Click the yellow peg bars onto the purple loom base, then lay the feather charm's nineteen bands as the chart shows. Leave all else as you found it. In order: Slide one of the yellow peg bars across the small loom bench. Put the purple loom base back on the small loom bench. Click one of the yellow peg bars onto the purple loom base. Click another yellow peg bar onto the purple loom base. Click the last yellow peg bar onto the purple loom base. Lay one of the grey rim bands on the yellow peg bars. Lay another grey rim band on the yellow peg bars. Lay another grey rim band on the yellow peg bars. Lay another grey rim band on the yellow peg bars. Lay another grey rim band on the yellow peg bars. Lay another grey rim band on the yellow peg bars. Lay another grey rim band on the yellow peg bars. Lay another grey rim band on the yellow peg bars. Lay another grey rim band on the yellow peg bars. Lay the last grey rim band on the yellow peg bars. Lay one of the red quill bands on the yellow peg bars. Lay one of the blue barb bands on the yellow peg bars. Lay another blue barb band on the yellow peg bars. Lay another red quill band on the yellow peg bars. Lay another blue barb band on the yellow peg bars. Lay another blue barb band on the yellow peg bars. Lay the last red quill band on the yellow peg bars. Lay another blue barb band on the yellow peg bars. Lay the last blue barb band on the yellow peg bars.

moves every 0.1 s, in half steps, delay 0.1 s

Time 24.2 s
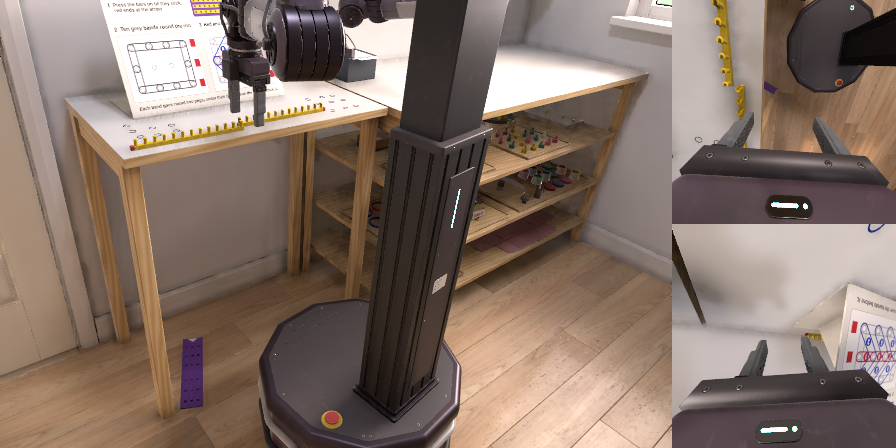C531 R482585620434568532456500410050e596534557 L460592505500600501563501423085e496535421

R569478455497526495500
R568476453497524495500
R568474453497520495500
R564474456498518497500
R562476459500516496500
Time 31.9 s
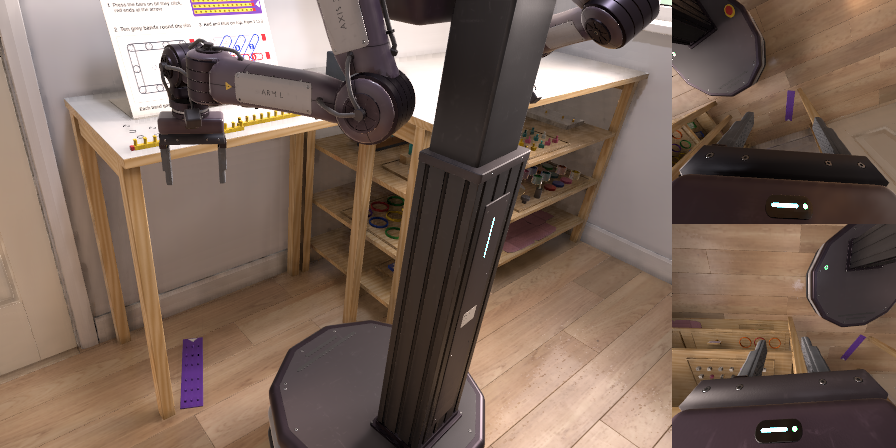C531 R605618545500600500429500430050e622527475 L443613466500600500402500480085e519556419

R499540498e499538498 L500538500e500540500
R499538498e499538498 L502538499e500540500
R500538500e499538498 L499538498e500540500
R500536500e502538499 L499538498e501540502
R499538498e502538499 L499540498e500540500
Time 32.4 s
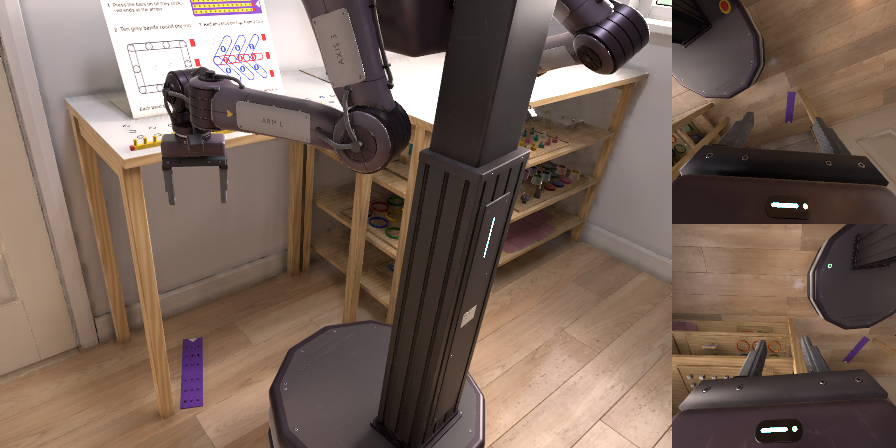C531 R605629545500600500429500430050e622538475 L443624466500600500402500480085e519567419

R499538498e501538497 L500538500e500540500
R500540500e499540498 L500540500e500540500
R500538500e499540498 L499540498e500540500
R500538500e499538498 L499538498e500540500
R499536498e502538499 L500538500e500540500
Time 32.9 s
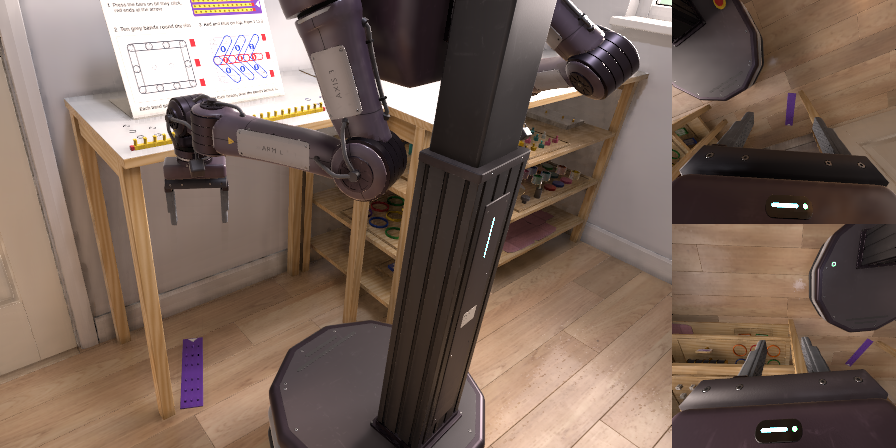C531 R605640545500600500429500430050e622549475 L443635466500600500402500480085e519578419

R499536498e502538499 L500538500e500542500
R500542500e499540498 L499542498e500542500
R500542500e499540498 L499542498e500540500
R499538498e499538498 L500540500e500540500
R499536498e501538497 L500538500e500540500
